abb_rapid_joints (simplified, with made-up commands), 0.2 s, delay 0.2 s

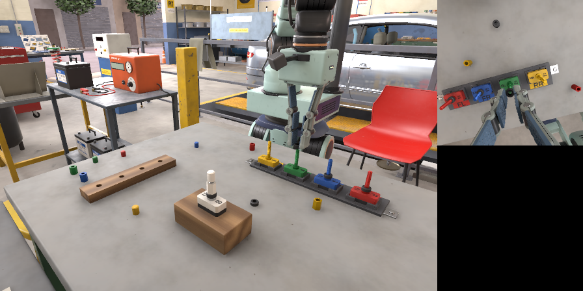R joints -43 21 -9 109 4 51 32, 393 262 981, -1 0 -100, 0 -100 0, 15. Torso joints 359. Base. Camera 917 512 1201, -67 -63 -39, -68 73 -1
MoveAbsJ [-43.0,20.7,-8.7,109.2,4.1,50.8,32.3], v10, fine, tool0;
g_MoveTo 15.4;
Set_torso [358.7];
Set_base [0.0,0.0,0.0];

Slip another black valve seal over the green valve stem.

MoveAbsJ [-43.0,21.2,-8.5,109.4,4.2,50.0,32.3], v10, fine, tool0;
g_MoveTo 0.0;
